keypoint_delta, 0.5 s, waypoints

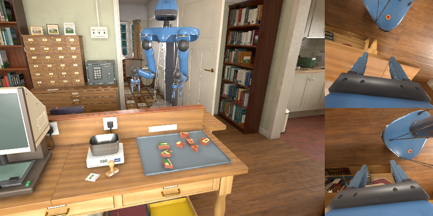R -293 547 2101, 0 100 0, 93 0 37, 65. L 147 547 1863, 0 100 0, 94 0 33, 61. Base. Camera 642, 0 34 94, 100 0 0

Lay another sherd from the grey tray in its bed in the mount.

R498500500501501500501501500 L498500500501499499501500499 B472531482
